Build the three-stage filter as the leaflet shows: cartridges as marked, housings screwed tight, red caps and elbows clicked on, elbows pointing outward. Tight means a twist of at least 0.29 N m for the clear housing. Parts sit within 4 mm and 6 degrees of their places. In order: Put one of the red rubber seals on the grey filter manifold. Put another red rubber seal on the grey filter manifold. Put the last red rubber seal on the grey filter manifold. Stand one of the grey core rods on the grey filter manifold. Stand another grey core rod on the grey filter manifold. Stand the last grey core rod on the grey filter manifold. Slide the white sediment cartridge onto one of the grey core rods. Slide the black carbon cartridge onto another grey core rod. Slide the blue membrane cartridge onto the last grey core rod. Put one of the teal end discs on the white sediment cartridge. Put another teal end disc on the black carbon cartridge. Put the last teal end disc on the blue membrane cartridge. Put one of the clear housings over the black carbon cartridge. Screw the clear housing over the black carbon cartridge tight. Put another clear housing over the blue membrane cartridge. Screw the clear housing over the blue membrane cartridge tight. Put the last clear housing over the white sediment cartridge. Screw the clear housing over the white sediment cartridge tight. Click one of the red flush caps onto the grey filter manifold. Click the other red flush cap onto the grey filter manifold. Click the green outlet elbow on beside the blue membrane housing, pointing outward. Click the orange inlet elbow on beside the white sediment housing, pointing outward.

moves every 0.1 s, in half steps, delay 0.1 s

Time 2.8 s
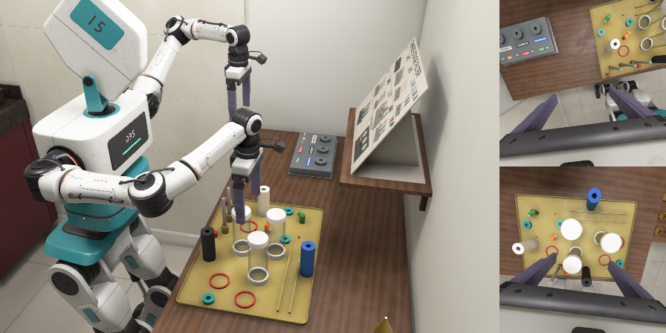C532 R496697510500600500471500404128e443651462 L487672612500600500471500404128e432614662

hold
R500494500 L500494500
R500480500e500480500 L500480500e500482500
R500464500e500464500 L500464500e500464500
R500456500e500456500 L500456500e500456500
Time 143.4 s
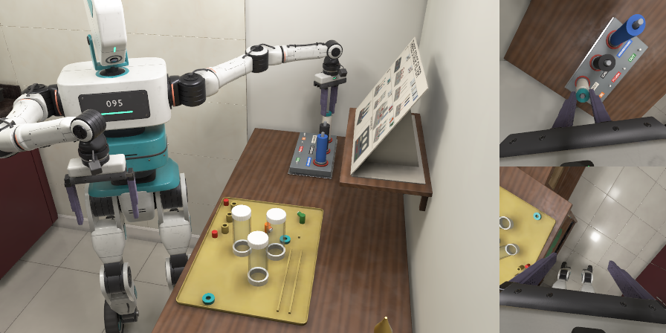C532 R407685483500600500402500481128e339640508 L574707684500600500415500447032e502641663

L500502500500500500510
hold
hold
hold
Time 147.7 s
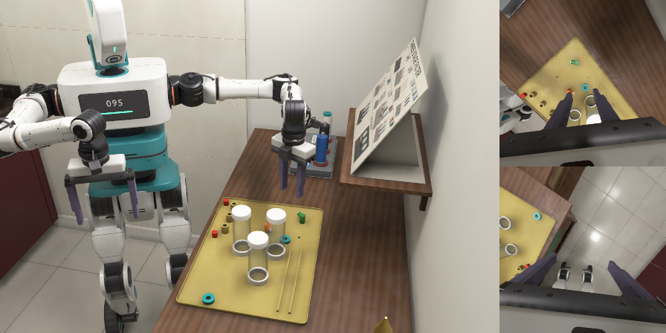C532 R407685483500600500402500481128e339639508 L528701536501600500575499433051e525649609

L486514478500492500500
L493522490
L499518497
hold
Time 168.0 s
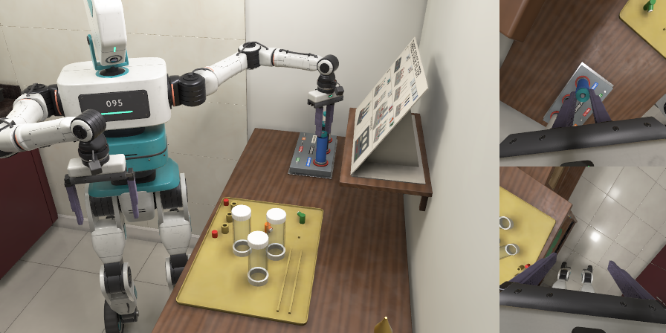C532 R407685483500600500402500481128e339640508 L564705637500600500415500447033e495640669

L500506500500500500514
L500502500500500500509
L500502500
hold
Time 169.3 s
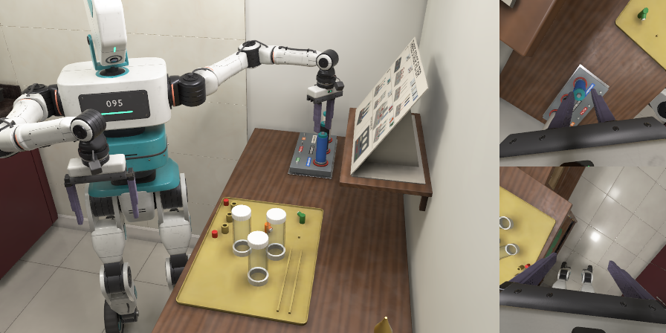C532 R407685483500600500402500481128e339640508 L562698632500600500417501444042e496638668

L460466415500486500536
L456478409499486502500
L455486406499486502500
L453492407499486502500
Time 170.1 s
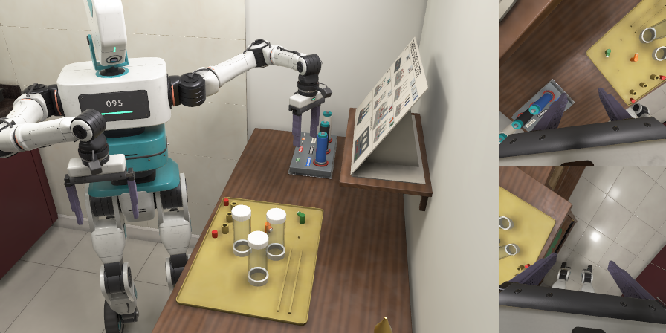C532 R407685483500600500402500481128e339639508 L541690592501600501431501427078e505634658

L447496409499484502500
L447496411499484502500
L446496413500486500500
L444496412498486499500
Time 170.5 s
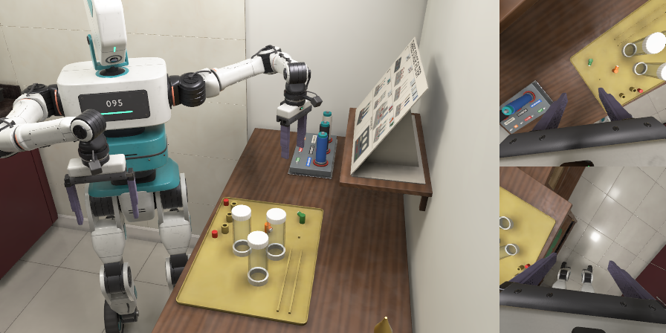C532 R407685483500600500402500481128e339639508 L528688570500600501441501419078e517637642

L444496412497484501500
L444496412499484502500
L443498414499484502500
L440498415497486501500
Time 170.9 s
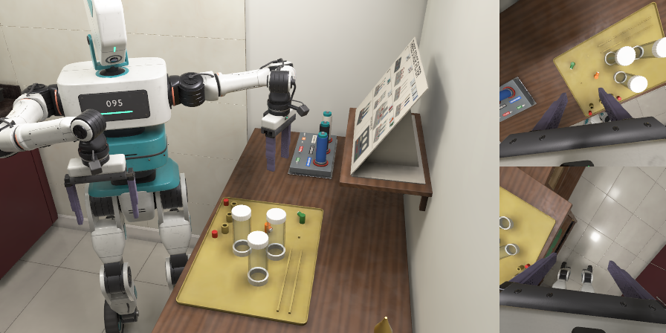C532 R407685483500600500402500481128e339639508 L515688551500600501451500413078e524644621

L438500416498486499500
L438504416500484500500
L440510417500484500500e494520400
L440520421500486500500e489502415
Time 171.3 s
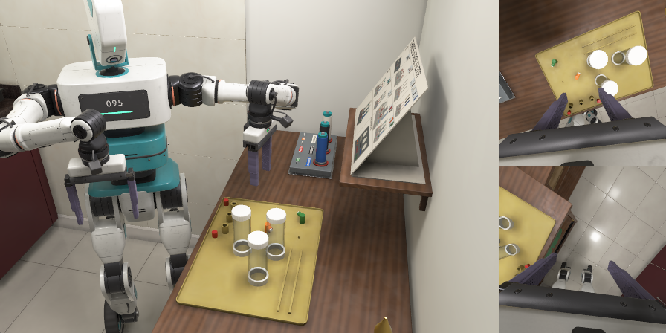C532 R407685483500600500402500481128e339639508 L503688534500600501461501408078e525651602

L441528428497488501500e486490430
L455540444497490501500e490494456
L471546462497494501500
L484542482
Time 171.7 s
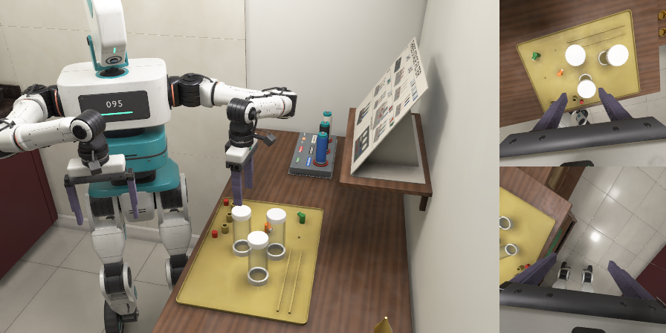C532 R406685483500600500402500481128e339640508 L492696520500600501469501405078e522651586

L494530493
L500516500500498500500
hold
hold
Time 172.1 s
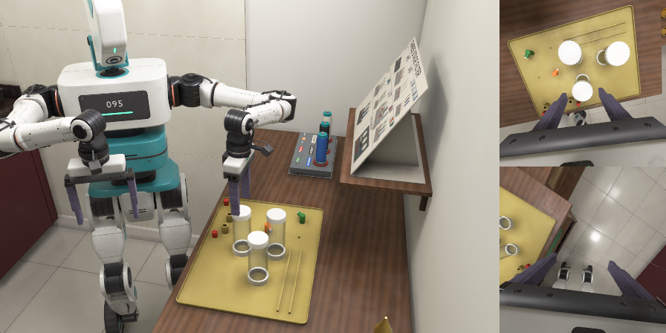C532 R407685483500600500402500481128e339640508 L490701519500600500470500405078e522653584

L500500500
L500502500
L501514498498502499500
L503526499
L502534501
L500536500
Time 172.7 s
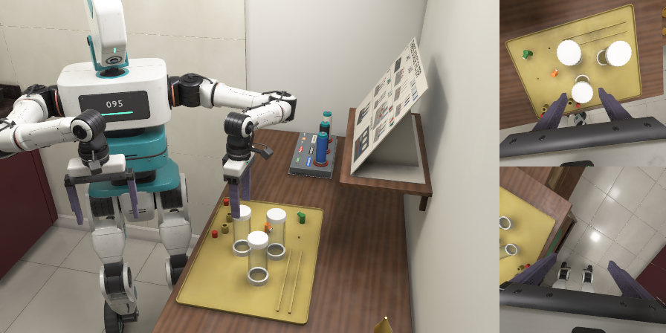C532 R407685483500600500402500481128e339640508 L491704519500600500470500405078e522654585

L500528500
L500518500
L500508500
hold
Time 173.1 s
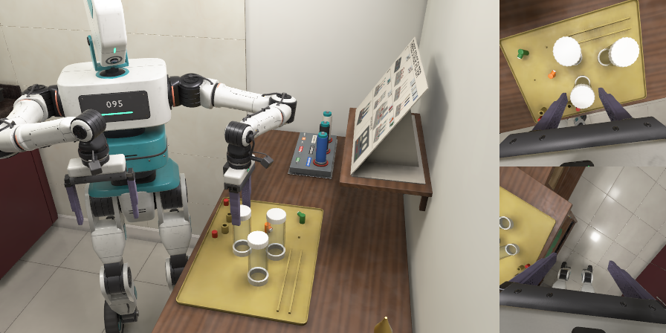C532 R407685483500600500402500481128e339640508 L491710519500600500469500405078e522656586

L500500500499500502468
hold
L500500500500500500500
hold
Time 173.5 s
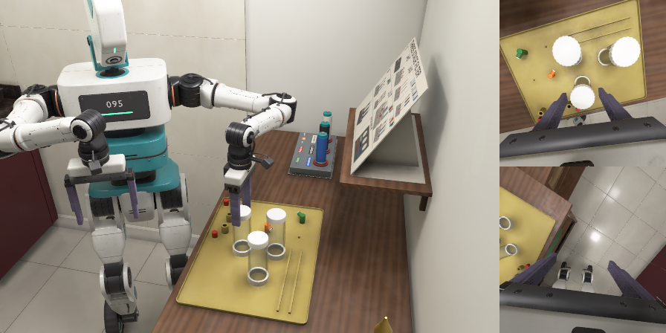C532 R407685483500600500402500481128e339640508 L491711519500600499469499405072e522656586

hold
hold
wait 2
L500480500
L500458500
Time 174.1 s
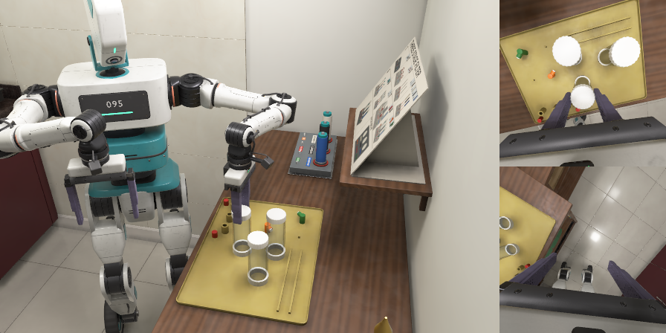C532 R407685483500600500402500481128e339640508 L491711519500600499469499405056e522656586

L500430500
L502410501
L503400504500498500500e497458483
Re500498500 L506398507e498442490
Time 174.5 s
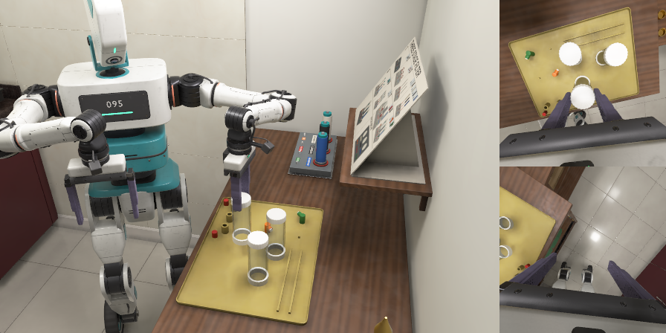C532 R407685483500600500402500481128e339640508 L491696519500600499469499405056e522652584

L511398514500494500500e497434501
L520404523500490500500e500436515
L535420538500482500500e506444540
L547438555500476500500e508448563
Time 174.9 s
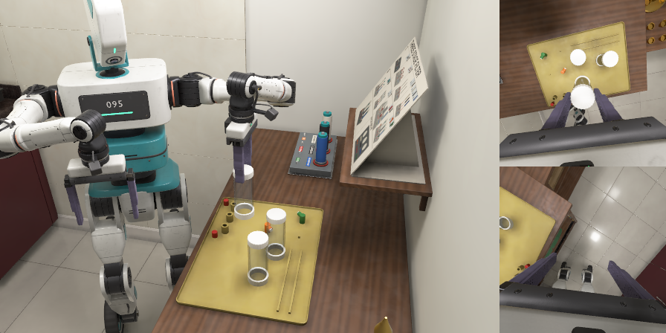C532 R407685483500600500402500481128e339640508 L493674522500600499474499403056e521639584

L551464561500474500500e508466572
L549486560500474500500e508488572
L541500550500480500500e506500558
L531510539501484498500e505510542
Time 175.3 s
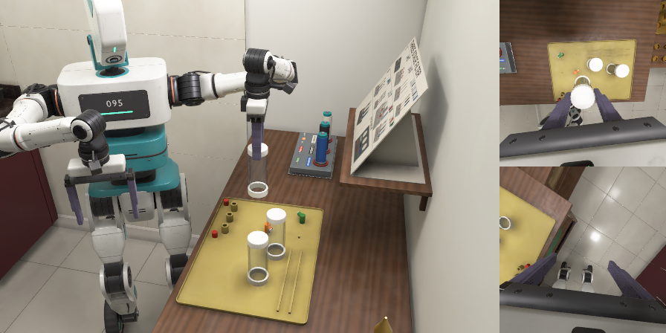C532 R407685483500600500402500481128e339639508 L504665535500600499493499400056e523631600

L525530532501486498500e505524536
L524554529500488500500e506536540
L525574532502486501500
L527586537502484501500
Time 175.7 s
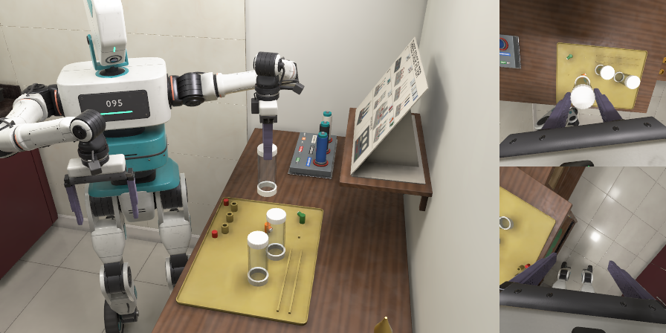C532 R407685483500600500402500481128e339639508 L511672542500600499504499400056e525637609

L534580546500480500500
L543564560500476500500
L549536574500472500500
L555508581500468500500e480540566
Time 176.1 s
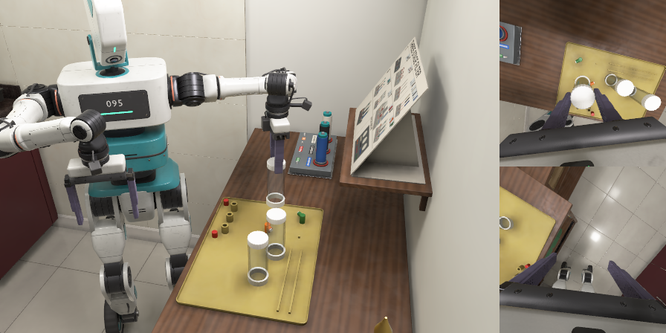C532 R407685483500600500402500481128e339639508 L518690553500600499519499402056e524650623

L549488576500468500500e479512563
L541478568503472499500e482484558
L540472565503476499500e482472549
L542468570503472499500e477470553
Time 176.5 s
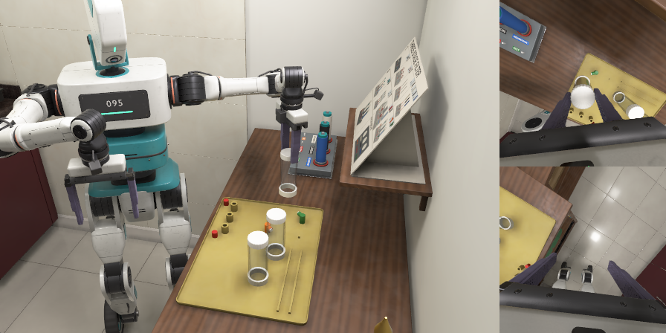C532 R407685483500600500402500481128e339640508 L529689569500600499542499409056e519654637

L547464579500468500500e473468558
Re502504501 L548464586500468500500e466466559
L545464587501468498500e464460554
L543464588501466498500e458448553
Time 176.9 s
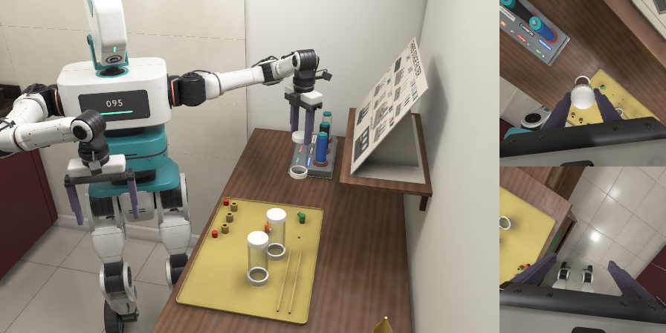C532 R407685483500600500402500481128e339640508 L539682587500600499561500421056e513647650

L543464588500466500500e457438546
L542464590500466500500e453434540
L542466590501466498500e453428531
L539464591501468498500e451430524
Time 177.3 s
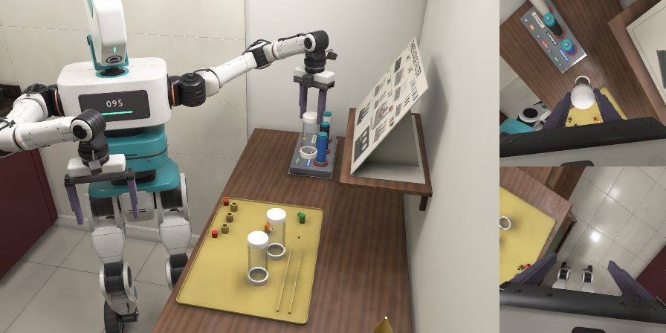C532 R407685483500600500402500481128e339639508 L549674606500600499580500440056e504634660

L537462592501468498500e467452513
L537464592501466498500e481476507
L536468594501466498500
L533472595503466499500
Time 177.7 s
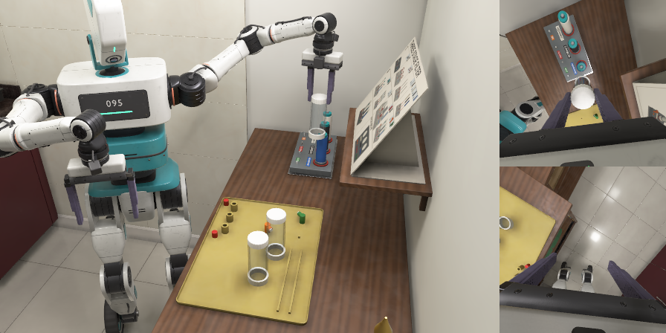C532 R407685483500600500402500481128e339639508 L558666627500600499592499462056e496623663

L530476596503468499500
L530486598503468499500
L528500592502468501500
L523520575502474501500
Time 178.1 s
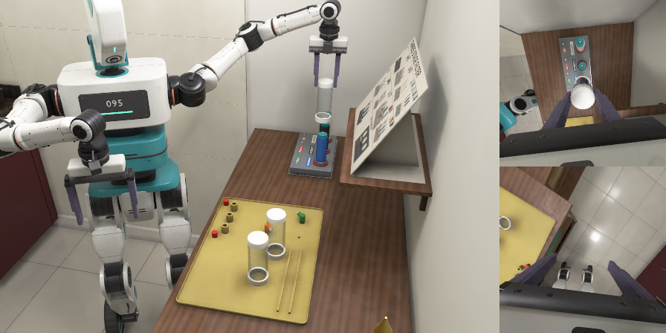C532 R407685483500600500402500481128e339639508 L565660648501600499599499487056e496620662

L515534553503482499500
L508536526
L503528508501496498500
L500514500500498500500
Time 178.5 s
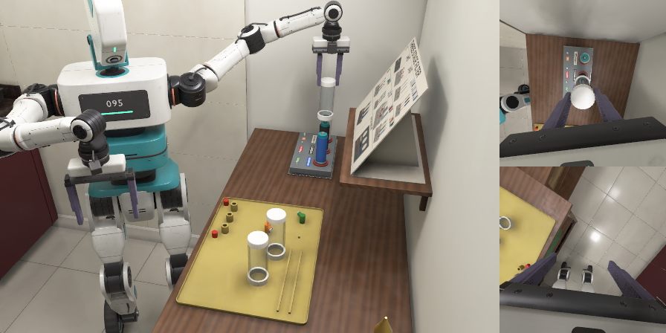C532 R407685483500600500402500481128e339639508 L568666660501600500600499501056e497623663

hold
hold
L500504500
L500520500
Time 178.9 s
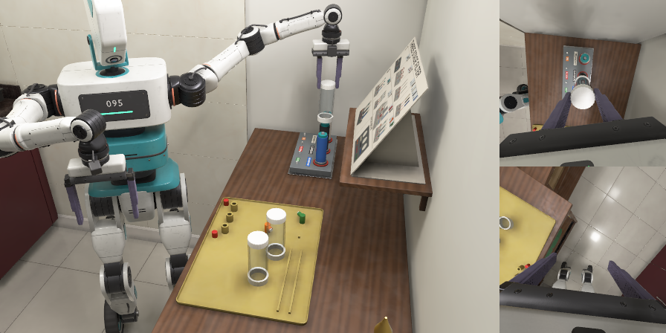C532 R407685483500600500402500481128e339639508 L568668661501600500600499502056e496624663

L500538500
L500556500
L498568499
L498574499
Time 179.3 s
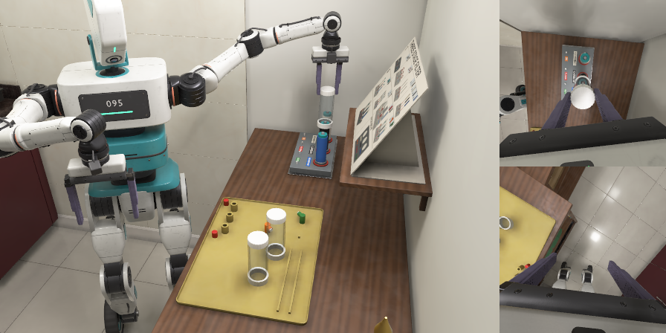C532 R407685483500600500402500481128e339639508 L568676661501600500600499502056e496629666

L500574500
L500568500e493524510
L498558499
L498542499
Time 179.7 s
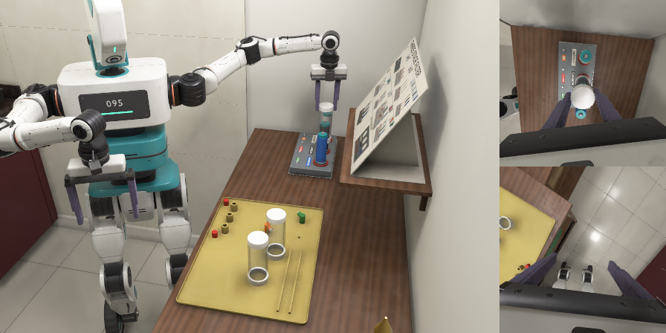C532 R407685483500600500402500481128e339639508 L568693661501600500600499502056e494636669

L500528500
L500516500
L500510500
L500506500
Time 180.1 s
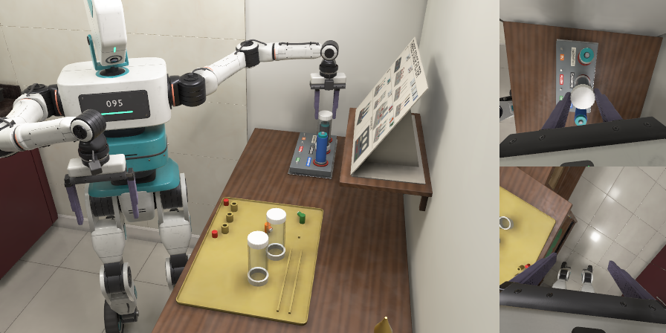C532 R407685483500600500402500481128e339639508 L568700660501600500600499502056e493639670

hold
L502506501500500500500
hold
L502506501500508500500
L503506499500544500500
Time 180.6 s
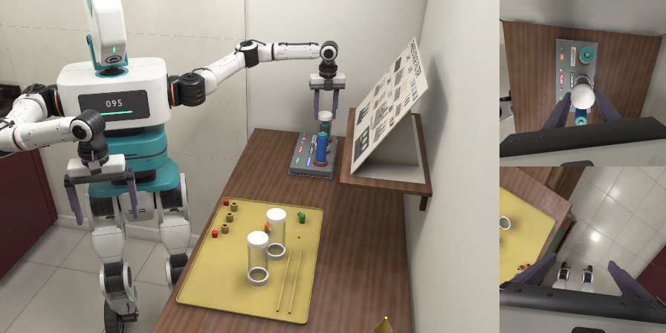C532 R406685483500600500402500481128e339639508 L568700660501600500600499501056e493639670

L501506498500584500500
L501504498502602501500
L494502495502604501500
L493502497501604503500
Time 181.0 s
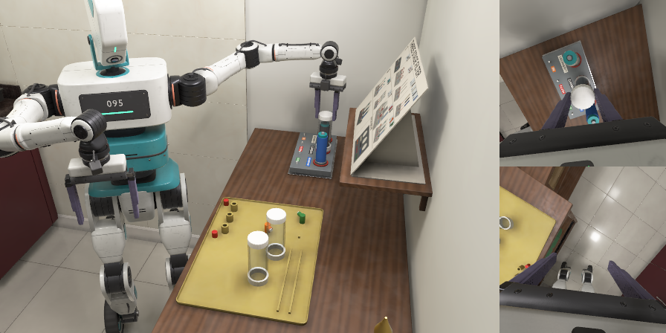C532 R407685483500600500402500481128e339639508 L569701661502600500587498451056e493640670

L493502497501606503500
L493502497503606504500
L493502497503606504500
L493502497503606504500
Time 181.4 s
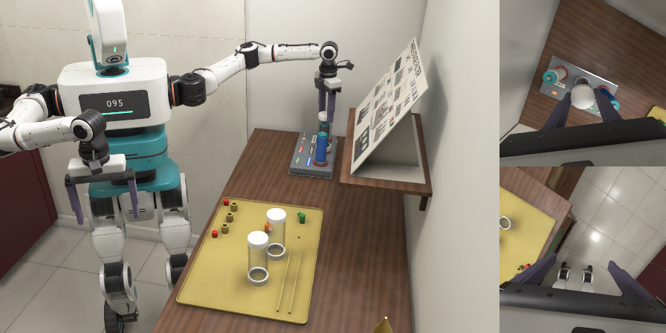C532 R407685483500600500402500481128e339639508 L569701661503600499517499401056e493641670

L493502497505604503500
L493502497506604501500
L493502497506606501500
L495502497506606501500
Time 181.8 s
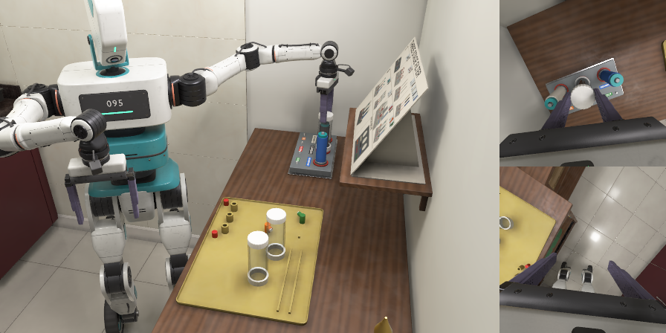C532 R407685483500600500402500481128e339639508 L569701661502600498450499414056e493641670

L495502497507606499500
L495502497505606498500
L495502497504604497500
L495502497504604497500
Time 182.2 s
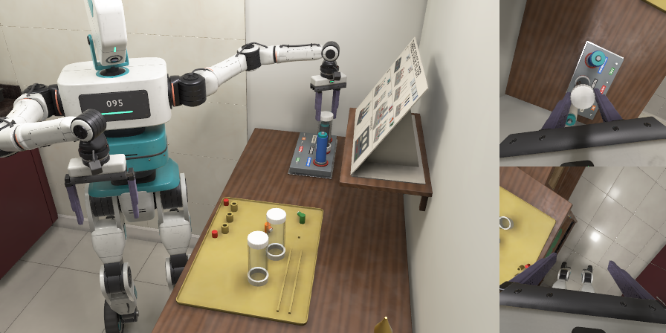C532 R407685483500600500402500481128e339639508 L569701661500600499403500476056e494642669

L495502497502606496500
L495502497501606498500
L495502497498604499500
L495502497500604500500
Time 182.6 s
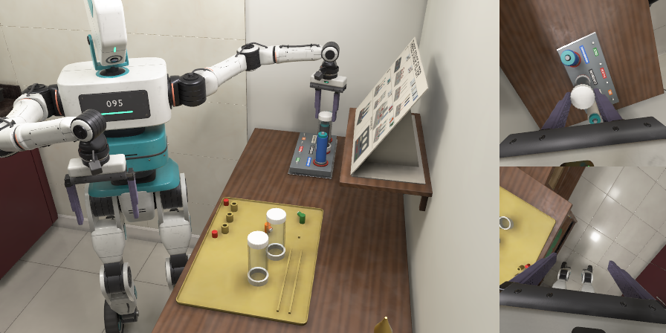C532 R407685483500600500402500481128e339639508 L569701661501600501421500561056e494642670

L495502497500598500500
L495502497499562502500
L495502497499522502500
hold
